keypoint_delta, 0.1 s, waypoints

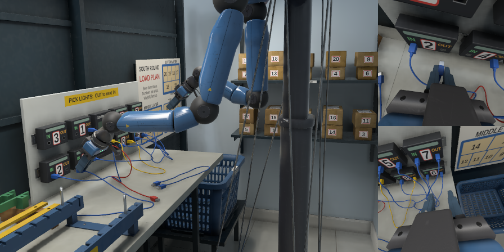R -96 246 1846, -67 71 23, 33 0 94, 34. L -404 390 1305, -61 77 22, 33 0 94, 15. Base. Camera 495, 0 19 98, 100 3 0

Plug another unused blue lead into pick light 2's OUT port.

R499499501502503498502503498 L490501503495501486505501514 B500500500
